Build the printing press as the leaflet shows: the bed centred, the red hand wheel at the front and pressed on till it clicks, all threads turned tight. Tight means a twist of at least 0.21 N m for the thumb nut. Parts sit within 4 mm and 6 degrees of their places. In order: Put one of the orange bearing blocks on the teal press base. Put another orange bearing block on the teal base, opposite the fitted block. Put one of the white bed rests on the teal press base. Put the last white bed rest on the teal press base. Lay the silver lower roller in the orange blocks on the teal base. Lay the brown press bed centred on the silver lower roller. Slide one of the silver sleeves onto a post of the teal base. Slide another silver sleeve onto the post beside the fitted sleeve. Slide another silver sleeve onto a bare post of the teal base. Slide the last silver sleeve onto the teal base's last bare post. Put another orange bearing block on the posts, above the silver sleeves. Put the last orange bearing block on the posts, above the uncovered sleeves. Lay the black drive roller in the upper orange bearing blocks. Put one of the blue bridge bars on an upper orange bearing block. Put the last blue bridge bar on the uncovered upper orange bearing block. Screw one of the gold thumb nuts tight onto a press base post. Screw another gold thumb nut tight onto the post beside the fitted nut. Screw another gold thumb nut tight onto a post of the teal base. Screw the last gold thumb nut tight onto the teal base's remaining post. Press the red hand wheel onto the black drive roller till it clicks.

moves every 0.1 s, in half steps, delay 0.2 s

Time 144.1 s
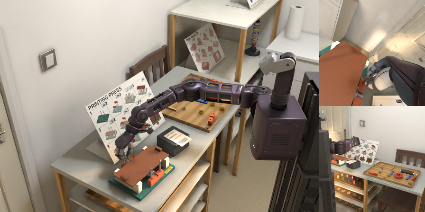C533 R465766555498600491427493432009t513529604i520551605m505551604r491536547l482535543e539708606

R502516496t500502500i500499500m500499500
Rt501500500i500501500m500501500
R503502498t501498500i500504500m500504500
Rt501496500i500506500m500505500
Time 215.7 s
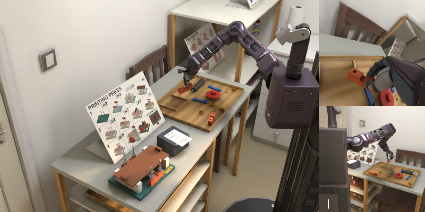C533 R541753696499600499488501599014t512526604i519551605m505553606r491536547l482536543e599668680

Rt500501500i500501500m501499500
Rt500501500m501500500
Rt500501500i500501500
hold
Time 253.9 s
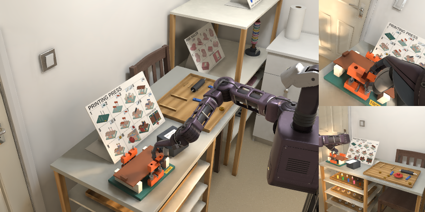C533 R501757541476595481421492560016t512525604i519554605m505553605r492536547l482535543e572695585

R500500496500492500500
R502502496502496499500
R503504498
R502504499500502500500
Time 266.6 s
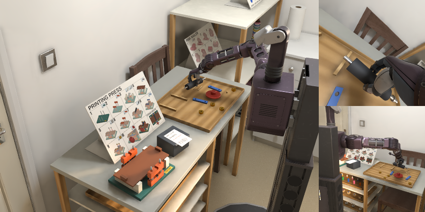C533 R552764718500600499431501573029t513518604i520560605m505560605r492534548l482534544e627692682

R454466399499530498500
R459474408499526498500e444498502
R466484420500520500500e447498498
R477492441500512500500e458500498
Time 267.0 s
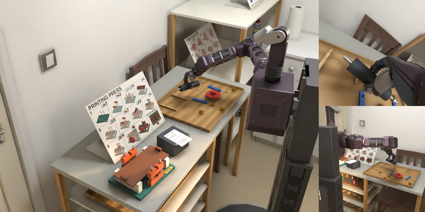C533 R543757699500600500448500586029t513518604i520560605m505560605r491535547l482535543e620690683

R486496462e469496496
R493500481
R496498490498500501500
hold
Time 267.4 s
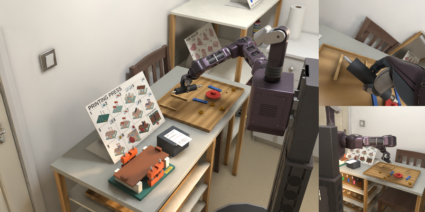C533 R538756687500600500457500590029t513518604i520560605m505560605r491535547l482535543e611689682

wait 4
R502498499
hold
hold
hold
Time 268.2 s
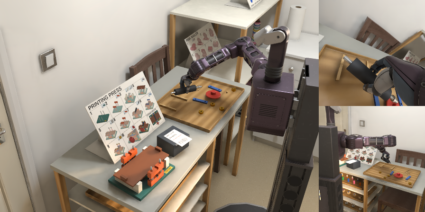C533 R538756686499600499457500590029t513518604i520560605m505560605r491535547l482535543e611689682

B500501500
B500505498
B500511495
B500519491
B500526488
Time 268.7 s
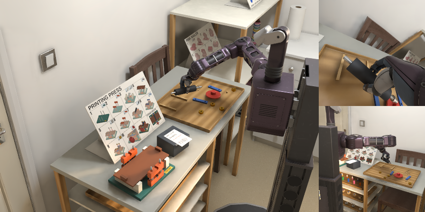C533 R538756686499600499457500590029t513518604i520560605m505560605r491535547l482535543e611689681

B500534485
B500540482
B501546479
B501551476
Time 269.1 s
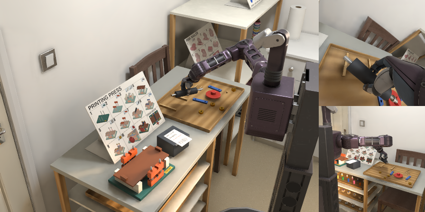C533 R539756679499600499460500592029t513518604i520560605m505560605r491535547l482535543e611689672

B501556474
B501561472
B502565471
B502569469
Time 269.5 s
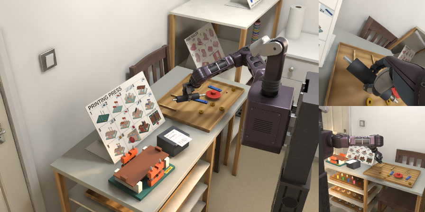C533 R540756664499600499466500594029t513518604i520560605m505560605r491535547l482535543e612689653

B502571467
B502573466
B502573466
B502574466
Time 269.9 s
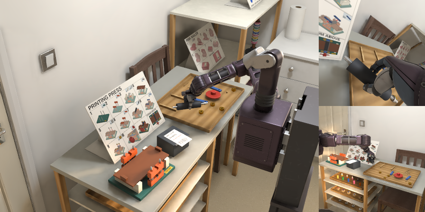C533 R540756645499600499475500597029t513518604i520560605m505560605r491535547l482535543e611689627

B502574466
B502573467
B502572467
B502569468
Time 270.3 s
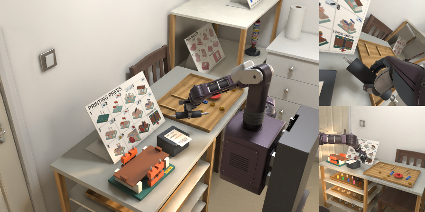C533 R537756621499600500486500599029t513518604i520560605m505560605r491535547l482535543e605689591

B501566470
B501562472
B501557474
R502498499 B501553476
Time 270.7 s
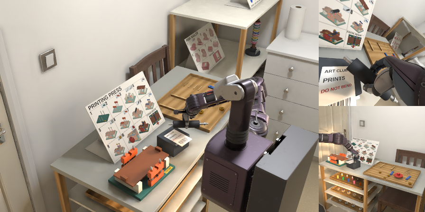C533 R534756604499600500495500600029t513518604i520560605m505560605r491535547l482535543e600689572

B501547478
B501541481
B500535484
B500527488
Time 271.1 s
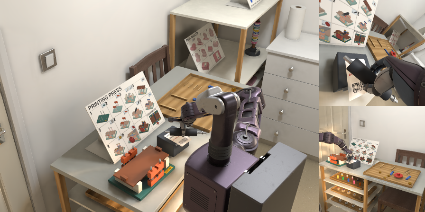C533 R529756587499600500502500600029t513518604i520560605m505560605r491535547l482535543e592689549

B500520491
B500514493
hold
hold
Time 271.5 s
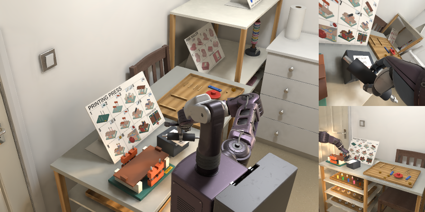C533 R527756581499600500506500600029t513518604i520560605m505560605r491535547l482535543e589689542

hold
hold
hold
R484490486500502500500
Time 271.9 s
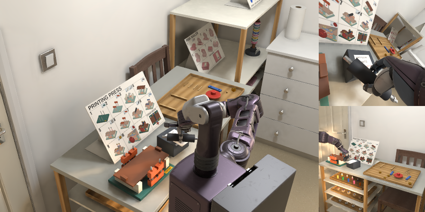C533 R527756580499600500506500600029t513518604i520560605m505560605r491535547l482535543e589689541

R471486476500506500500
R444480459500516500500e443482519
R418476445500524500500e398450526
R402472434499534498500e356414522
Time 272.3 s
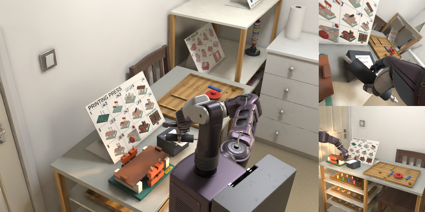C533 R524755578499600500508501600029t513518604i520560605m505560605r491535547l482535543e587689542

R403468431501538497500e335400504
R404466430501542497500e330408484
R406470432501544497500e338428467
R403482431500544500500e342450455
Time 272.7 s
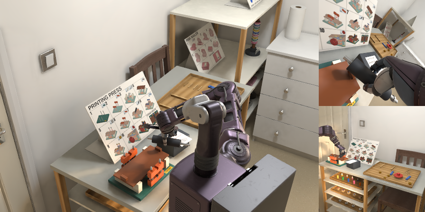C533 R505750565500600500530500595029t513518604i520560605m505560605r491535547l482535543e554672544

R407498433500540500500e357474448
R427522447500530500500e382494451
R453542463499520498500e408510458
R477542482e445516476
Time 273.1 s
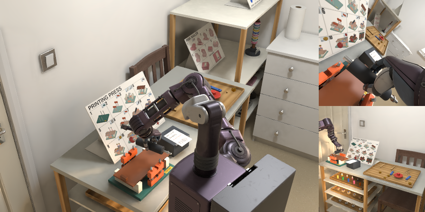C533 R488749552500600500555500583029t513518604i520560605m505560605r491535547l482535543e527665534

R492530491
R498512497501500502500
R501504497
hold
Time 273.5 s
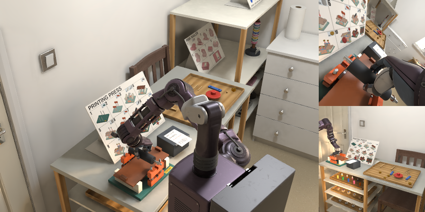C533 R483756549501600500560500580029t513518604i520560605m505560605r491535547l482535543e520668531

hold
R501496497
hold
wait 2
R500500500499500498500
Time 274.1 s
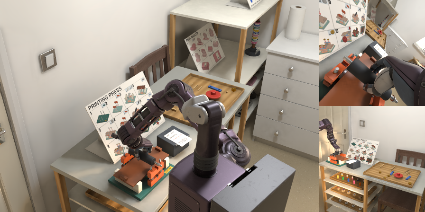C533 R483757549500600500560500580029t513518604i520560605m505560605r491535547l482535543e520668531

R500502500
R500506500
R499506498
R501508497
R501510497
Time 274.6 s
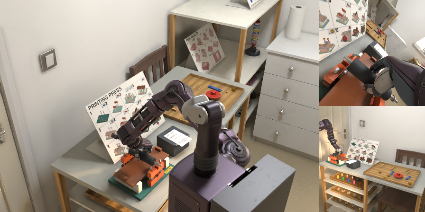C533 R483758550501600499560500580029t513518604i520560605m505560605r491535547l482535543e519669532

R501514497
R501514497
R501514497
R501512497
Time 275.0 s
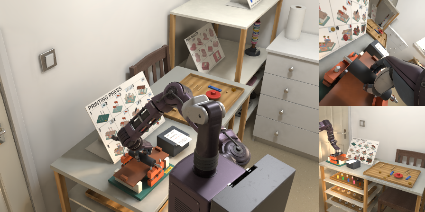C533 R483760550501600499560500580029t513518604i520560605m505560605r491535547l482535543e519671532

R500512496
R498508497
R498504497
hold
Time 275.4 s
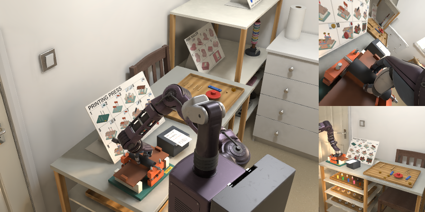C533 R483763550501600499560500580029t513518604i520560605m505560605r491535547l482535543e518674532

hold
R501496497
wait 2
R501498497t501517496i499491498m500492498
Rt499500500i500499500m500499500
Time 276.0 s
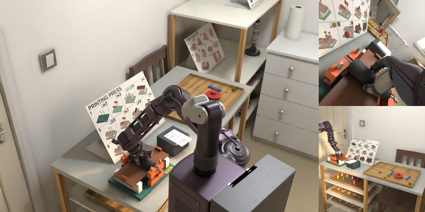C533 R483764550501600499560500580029t513518604i520560605m505560605r491535547l482535543e518674532

Rt500498500i500502500m500502500
Rt500496500i500504500m500504500
Rt500491500i500510500m500510500r500500501l500500501
Ri500509500r500498503l501498502
Rt500495500i500504500m500504500r500499505l500498504
Rt500500499l500499503
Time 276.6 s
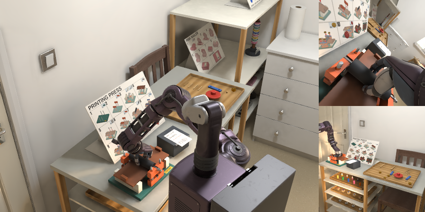C533 R483764550501600500560500580039t513513605i520565605m505565606r491535547l482535543e518674532

R501490497t500502500r500500502l500500502
R501474497r500500502l500501503
R505452497500492500500
R514434500500482500500r500500502l500500501e532438499
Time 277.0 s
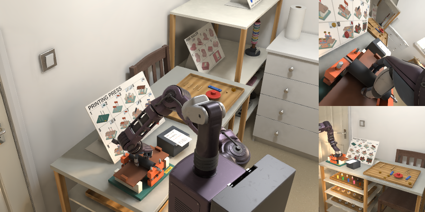C533 R483763550501600499560500580047t513509604i520569605m505569606r491534552l482533547e518673532

R525434503500470500500r500500502l500500501e546434502
R532450506500464500500
R536470506500460500500l501500501
R536482506500458500500r500500501
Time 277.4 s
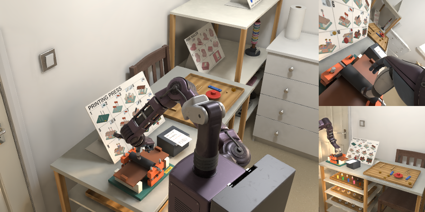C533 R486754550501600499552500586046t513510605i520569605m505569606r491534554l481534549e523665532

R535490504502458499500e564486519
R535494504502458499500l500499501e570500525
R535498504500458500500e578510527
R536502506500458500500e581514525
